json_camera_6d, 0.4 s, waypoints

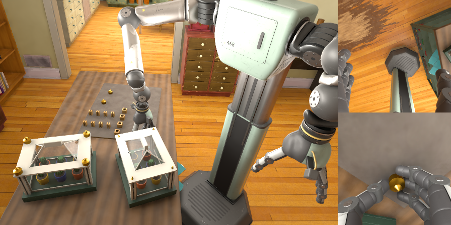R -130 101 1194, -5 78 62, 74 -39 55, 19, tips 0 -16 143, 23 11 144, 0 21 147, -23 9 144. L 290 161 588, -6 79 62, -91 -30 29, 126, tips 0 76 145, 23 -74 147, 0 -74 147, -23 -74 147. Base. Camera 847, 6 -79 -61
{"right": {"position": [-0.130, 0.101, 1.194], "rotation": [-0.668, -0.491, 0.559, 0.742, -0.389, 0.546], "gripper": 0.019, "thumb": [0.000, -0.016, 0.143], "index": [0.023, 0.011, 0.144], "middle": [0.000, 0.021, 0.147], "ring": [-0.023, 0.009, 0.144]}, "left": {"position": [0.290, 0.161, 0.588], "rotation": [-0.412, 0.543, -0.731, -0.909, -0.297, 0.292], "gripper": 0.126, "thumb": [0.000, 0.076, 0.145], "index": [0.023, -0.074, 0.147], "middle": [0.000, -0.074, 0.147], "ring": [-0.023, -0.074, 0.147]}, "base": [0.000, 0.000, 0.000]}

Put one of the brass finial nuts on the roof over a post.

{"right": {"position": [-0.135, 0.075, 1.161], "rotation": [-0.736, -0.452, 0.504, 0.675, -0.432, 0.598], "gripper": 0.004, "thumb": [0.000, -0.007, 0.140], "index": [0.023, 0.011, 0.144], "middle": [0.000, 0.007, 0.143], "ring": [-0.023, 0.009, 0.144]}, "left": {"position": [0.290, 0.161, 0.589], "rotation": [-0.412, 0.544, -0.731, -0.909, -0.297, 0.292], "gripper": 0.126, "thumb": [0.000, 0.076, 0.145], "index": [0.023, -0.074, 0.147], "middle": [0.000, -0.074, 0.147], "ring": [-0.023, -0.074, 0.147]}, "base": [0.000, 0.000, 0.000]}
